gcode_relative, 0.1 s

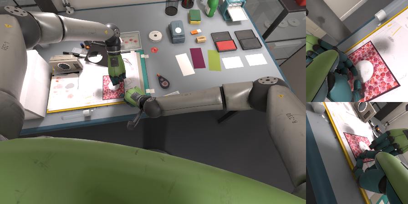R 370 175 -1, 17 10 -98, 46 87 17, 0, tips 32 78 94, 28 110 121, 6 40 64, -10 38 59, -22 37 55. L 463 290 14, -5 4 -100, 93 36 -3, 2, tips 17 -35 106, 18 -59 108, 6 -44 74, -10 -40 66, -21 -39 59. Camera 107 14 681, 39 9 -92, 23 -97 0

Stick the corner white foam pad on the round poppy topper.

T1 G91 G1 X-0.1 Y0.1 Z0.4
T1 M100 (index) 0.4 -2.1 0.1
T2 G91 G1 X0.0 Y0.2 Z3.2 A0.0 B0.0 C0.0 S1.6
